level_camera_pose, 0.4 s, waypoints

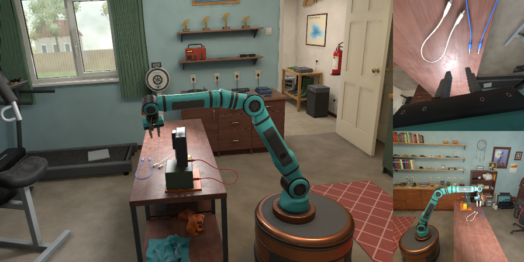R -269 564 1693, -3 90 44, -97 8 -23, 32. Base. Camera 734, -2 31 95, 100 5 0
R433641673497590544403508477032 B500500500

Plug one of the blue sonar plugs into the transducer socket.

R409662676496590542400500490032
